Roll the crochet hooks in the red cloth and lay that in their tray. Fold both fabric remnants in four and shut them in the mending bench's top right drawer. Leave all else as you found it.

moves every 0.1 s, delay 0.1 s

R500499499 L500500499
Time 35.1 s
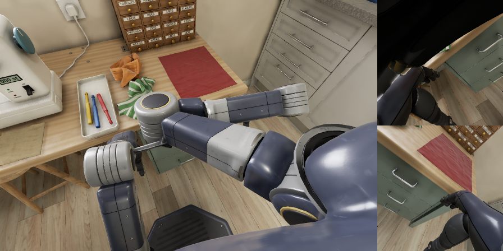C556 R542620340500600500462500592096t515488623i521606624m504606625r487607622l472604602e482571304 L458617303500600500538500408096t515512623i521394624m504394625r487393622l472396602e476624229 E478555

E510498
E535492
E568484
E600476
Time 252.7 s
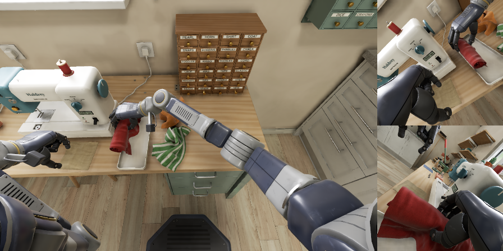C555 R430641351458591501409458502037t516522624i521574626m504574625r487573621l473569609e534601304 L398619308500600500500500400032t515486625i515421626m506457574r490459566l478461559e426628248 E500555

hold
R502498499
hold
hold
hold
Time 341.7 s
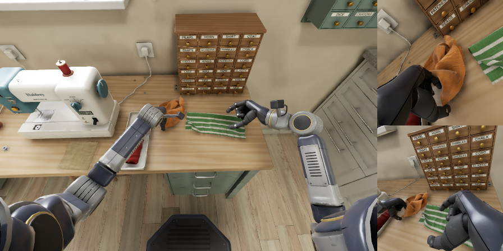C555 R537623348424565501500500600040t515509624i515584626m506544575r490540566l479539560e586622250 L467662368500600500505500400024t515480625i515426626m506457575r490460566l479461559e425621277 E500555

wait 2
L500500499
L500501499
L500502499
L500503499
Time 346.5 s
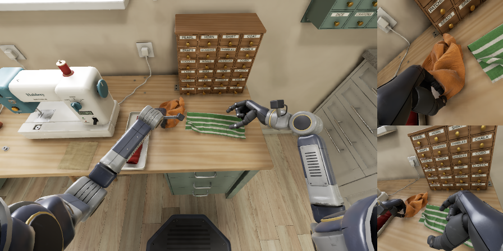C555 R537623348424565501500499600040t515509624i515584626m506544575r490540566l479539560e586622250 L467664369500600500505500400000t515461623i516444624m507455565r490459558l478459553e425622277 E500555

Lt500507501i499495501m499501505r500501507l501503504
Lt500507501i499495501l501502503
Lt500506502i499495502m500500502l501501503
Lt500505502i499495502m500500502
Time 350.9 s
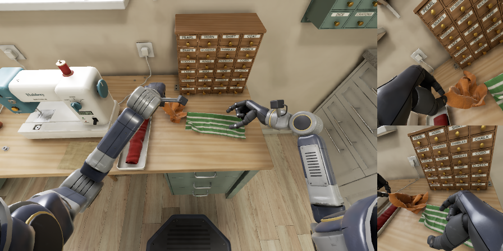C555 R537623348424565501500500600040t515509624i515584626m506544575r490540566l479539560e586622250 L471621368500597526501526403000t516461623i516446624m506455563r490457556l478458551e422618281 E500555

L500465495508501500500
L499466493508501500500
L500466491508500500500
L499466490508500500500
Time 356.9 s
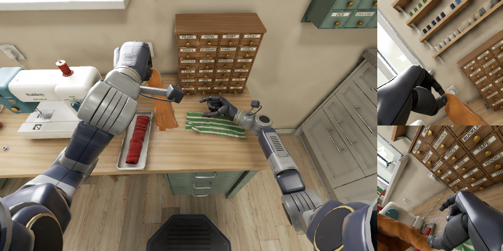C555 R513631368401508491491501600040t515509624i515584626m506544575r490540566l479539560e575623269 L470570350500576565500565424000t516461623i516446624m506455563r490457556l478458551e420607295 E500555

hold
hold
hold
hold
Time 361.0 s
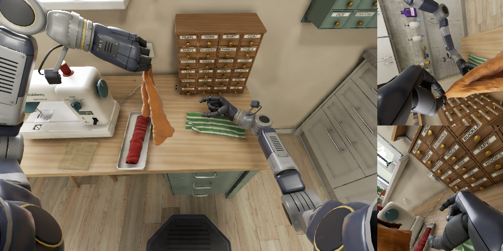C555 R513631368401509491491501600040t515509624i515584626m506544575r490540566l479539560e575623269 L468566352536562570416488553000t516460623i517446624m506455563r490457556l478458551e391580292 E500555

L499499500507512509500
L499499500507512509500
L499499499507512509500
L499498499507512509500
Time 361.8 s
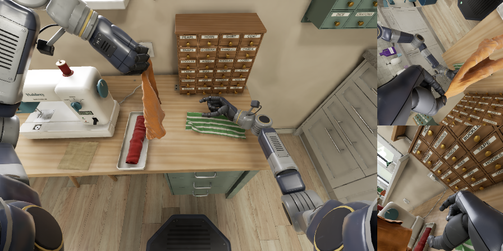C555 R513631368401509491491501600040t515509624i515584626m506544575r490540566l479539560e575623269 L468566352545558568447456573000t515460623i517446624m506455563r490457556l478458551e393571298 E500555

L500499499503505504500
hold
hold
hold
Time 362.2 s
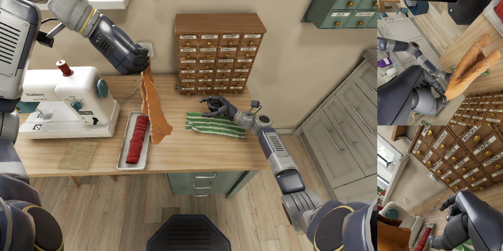C555 R513631368401509491491501600040t515509624i515584626m506544575r490540566l479539560e575623269 L467566353547557567456450574000t515460623i517446624m506455563r490457556l478458551e393569299 E500555

hold
hold
L501500498
hold
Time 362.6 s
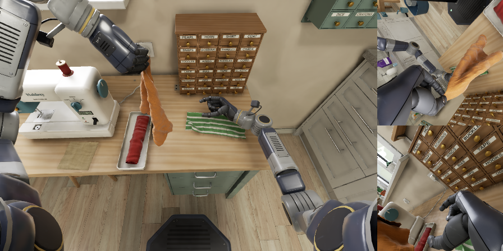C555 R513631368401509491491501600040t515509624i515584626m506544575r490540566l479539560e575623269 L467566353547557567456450574000t515460623i517446624m506455563r490457556l478458551e393569299 E500555

hold
hold
hold
hold
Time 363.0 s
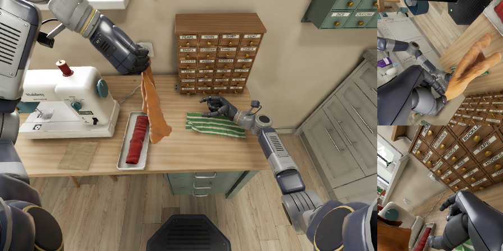C555 R513631368401509491491501600040t515509624i515584626m506544575r490540566l479539560e575623269 L468566352547557567456450574000t515460623i517446624m506455563r490457556l478458551e393569299 E500555

hold
hold
hold
hold
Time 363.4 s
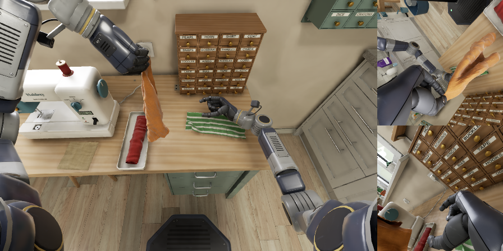C555 R513631368401509491491501600040t515509624i515584626m506544575r490540566l479539560e575623269 L468566352547557567456450574000t515460623i517446624m506455563r490457556l478458551e393569299 E500555

hold
hold
hold
hold
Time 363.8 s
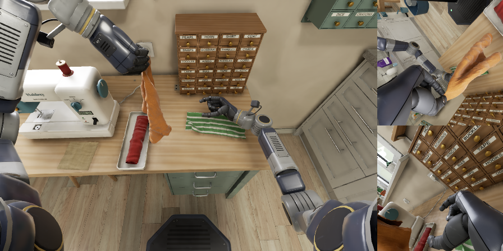C555 R513631368401509491491501600040t515509624i515584626m506544575r490540566l479539560e575623269 L468566352547557567456450574000t515460623i517446624m506455563r490457556l478458551e393569299 E500555

hold
hold
hold
hold
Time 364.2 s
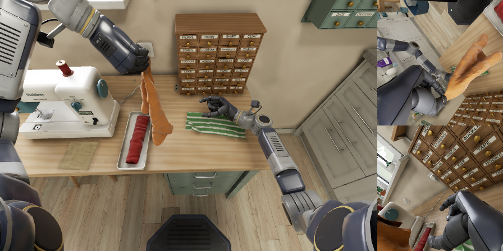C555 R513631368401509491491501600040t515509624i515584626m506544575r490540566l479539560e575623269 L468566352547557567456450574000t515460623i517446624m506455563r490457556l478458551e393569299 E500555

hold
hold
hold
hold
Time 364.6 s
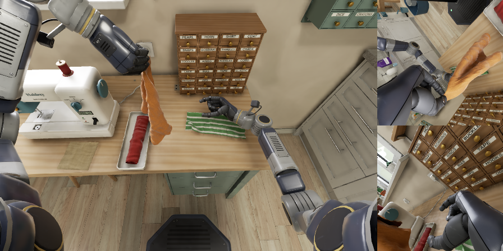C555 R513631368401509491491501600040t515509624i515584626m506544575r490540566l479539560e575623269 L468566352547557567456450574000t515460623i517446624m506455563r490457556l478458551e393569299 E500555

hold
hold
hold
hold
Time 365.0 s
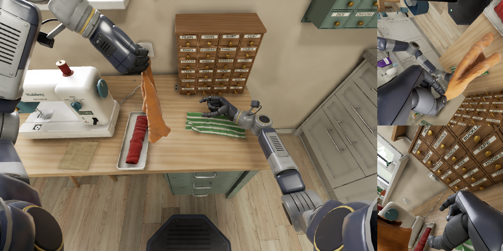C555 R513631368401509491491501600040t515509624i515584626m506544575r490540566l479539560e575623269 L468566352547557567456450574000t515460623i517446624m506455563r490457556l478458551e393569299 E500555

hold
hold
hold
hold
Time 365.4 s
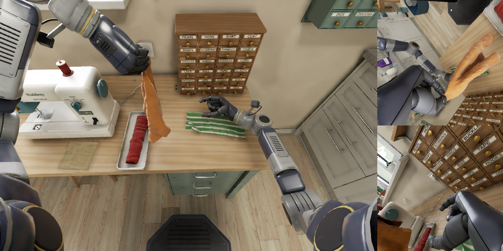C555 R513631368401509491491501600040t515509624i515584626m506544575r490540566l479539560e575623269 L468566352547557567456450574000t515460623i517446624m506455563r490457556l478458551e393569299 E500555

hold
hold
hold
hold
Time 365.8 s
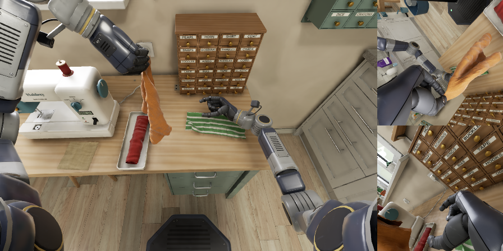C555 R513631368401509491491501600040t515509624i515584626m506544575r490540566l479539560e575623269 L468566352547557567456450574000t515460623i517446624m506455563r490457556l478458551e393569299 E500555

hold
hold
hold
R500499498500499500500 L501499498500502500500
R500499498500498500500 L502499496500503500500
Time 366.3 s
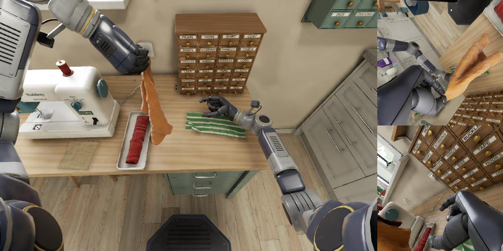C555 R513631368401509491491501600040t515509624i515584626m506544575r490540566l479539560e575623269 L468566352547557567456450574000t515460623i517446624m506455563r490457556l478458551e393569299 E500555

R499499497500497500500 L503499495501504500500
R499499496501496500500e505496507 L504500494501505500500
R499499495501495500500 L504500493500507500500
R499500495500494500500 L505499492500508500500
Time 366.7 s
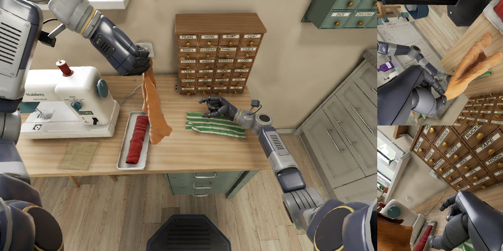C555 R513631367401509487487500599040t515509624i515584626m506544575r490540566l479539560e576622271 L469566351551557565460449576000t515460623i517446624m506455563r490457556l478458551e394569299 E500555

R498499494500494500500 L506499492500508500500
R498499494500494500500 L506499492501508500500
R498500494500493500500 L505499491501508500500
R498499494500493500500 L505499491500508500500e502499502
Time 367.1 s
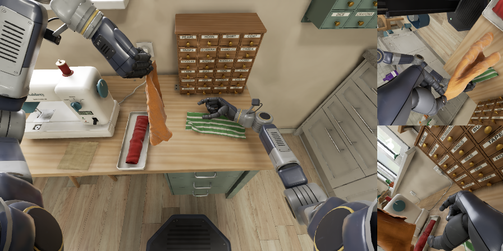C555 R512631364403509478478500598040t515509624i515584626m506544575r490540566l479539560e578620273 L471565348558557558469449580000t515460623i517446624m506455563r490457556l478458551e396570301 E500555

R498499495500494500500 L506500492500508500500e501495502
R498500494500494500500 L506500492500508500500e499493501
R498499494500494500500 L505499492501508500500e498493500
R498499494500494500500 L505499492501508500500e500494501
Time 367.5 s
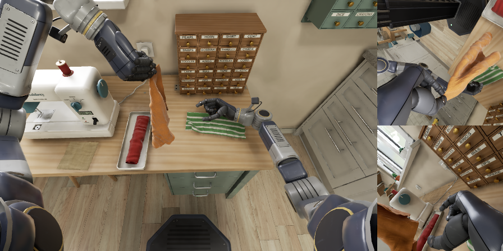C555 R511631362405508469469500595040t515509624i515584626m506544575r490540566l479539560e578618277 L474566344565557551479449583000t515460623i517446624m506455563r490457556l478458551e396568301 E500555

R498499494501494500500 L505499492500508500500e503497503
R498499495501494500500 L506500492500508500500e504498504
R498499495500494500500 L506500492500508500500e506501505
R498500494500494500500 L506499492501508500500e506500505
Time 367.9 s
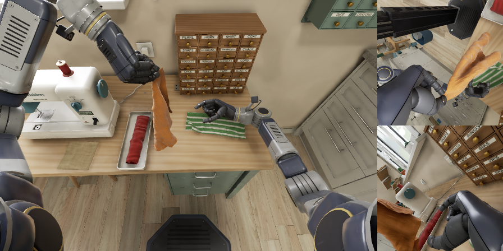C555 R511631360409509460460500592040t515509624i515584626m506544575r490540566l479539560e578617280 L477566341571556543490448585000t515460623i517446624m506455563r490457556l478458551e396567302 E500555

R498499494500494500500 L506499492501508500500
R498499494500493500500 L506500492500508500500
R498499494500493500500 L506500492500508500500e504497504
R498499495500494500500 L505499492501508500500e501493502
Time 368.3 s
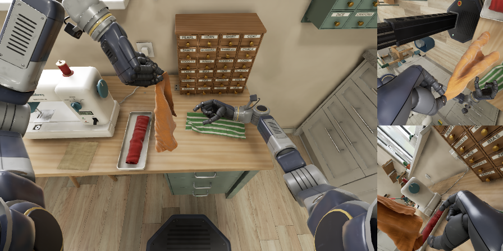C555 R510631357413508452451500587040t515509624i515584626m506544575r490540566l479539560e578614284 L479566337575556534500448585000t515460623i517446624m506455563r490457556l478458551e398567304 E500555

R497500494500494500500 L505499492501508500500e501492502
R498499494500494500500 L506499492500507500500e501493502
R498499495500495500500 L505500493500507500500
R498499495501495500500 L504499494500506500500
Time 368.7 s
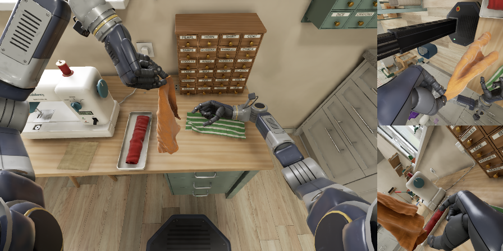C555 R509631355418508444444500583040t515509624i515584626m506544575r490540566l479539560e577612287 L482566334579556526510447584000t515460623i517446624m506455563r490457556l478458551e399564305 E500555

R499499496501496500500 L504499495500505500500
R499499497500498500500 L503500496
L501500497500502500500
R500500498500499500500
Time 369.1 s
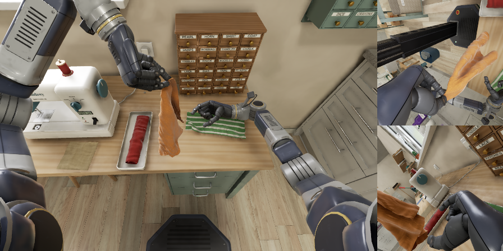C555 R508630353421509439439500579040t515509624i515584626m506544575r490540566l479539560e577611289 L484565332581556520516447583000t515460623i517446624m506455563r490457556l478458551e400563306 E500555

L500499499
R500499499
hold
hold
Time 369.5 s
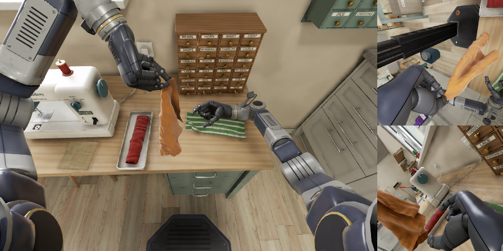C555 R508631353421509439438500579040t515509624i515584626m506544575r490540566l479539560e576611290 L484565332581556519517447583000t515460623i517446624m506455563r490457556l478458551e401563306 E500555

hold
hold
hold
hold
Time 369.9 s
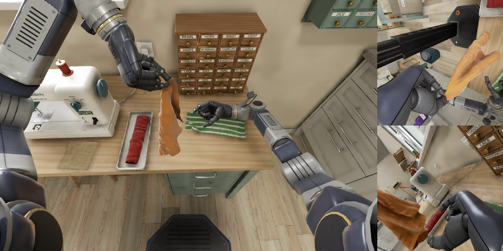C555 R508631353421509439438500579040t515509624i515584626m506544575r490540566l479539560e576611290 L484565332581556519517447583000t515460623i517446624m506455563r490457556l478458551e401563306 E500555

hold
hold
hold
hold
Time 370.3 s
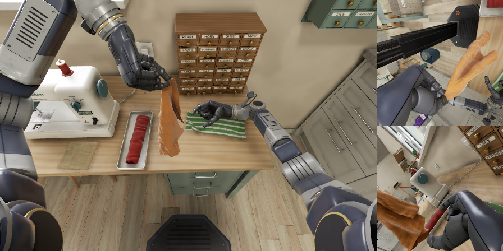C555 R508631353421509439439500579040t515509624i515584626m506544575r490540566l479539560e576611290 L484565332581556519517447583000t515460623i517446624m506455563r490457556l478458551e401563306 E500555

hold
hold
hold
hold
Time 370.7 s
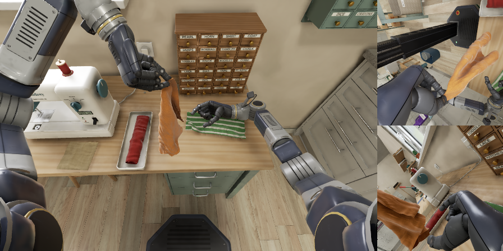C555 R508631353421509439439500579040t515509624i515584626m506544575r490540566l479539560e576611290 L484565332581556519517447583000t515460623i517446624m506455563r490457556l478458551e401563306 E500555

hold
hold
hold
hold
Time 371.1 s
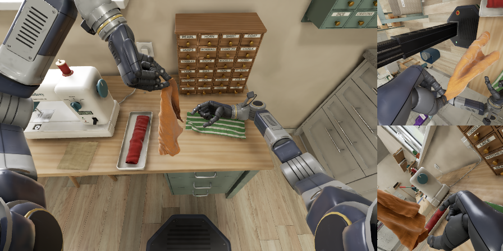C555 R508631353421509439439500579040t515509624i515584626m506544575r490540566l479539560e576611290 L484565332581556519517447583000t515460623i517446624m506455563r490457556l478458551e401563306 E500555

hold
hold
hold
hold
R500498498500502500500t500501500
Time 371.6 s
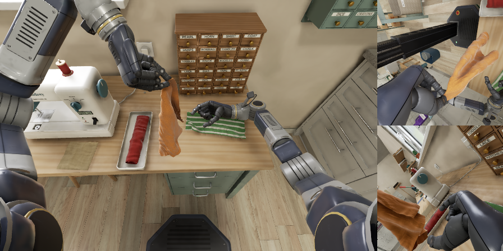C555 R508631353421509439439500579040t515509624i515584626m506544575r490540566l479539560e576611290 L484565332581556519517447583000t515460623i517446624m506455563r490457556l478458551e401563306 E500555

R500496496500505499500
R501494494500508499500t500506500i501495500m500500499l500500499
R501492493500511499500t500503500i500497500l501500500
R501491492500513499500t500503500i500497500e507514467
